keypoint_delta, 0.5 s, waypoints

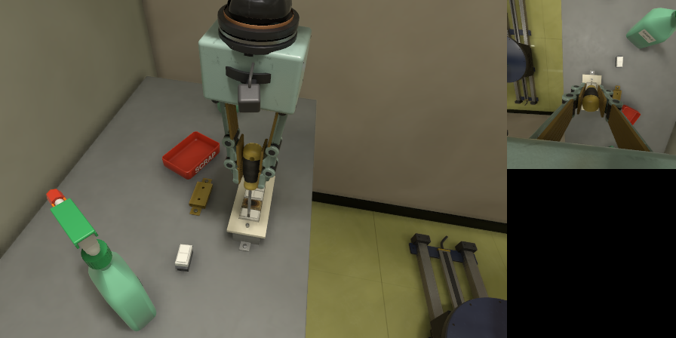R 15 386 349, 1 100 2, -97 1 25, 31. Base. Camera 631, 4 74 67, 100 -5 0

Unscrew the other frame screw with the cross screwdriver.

R496500504463499492541499502
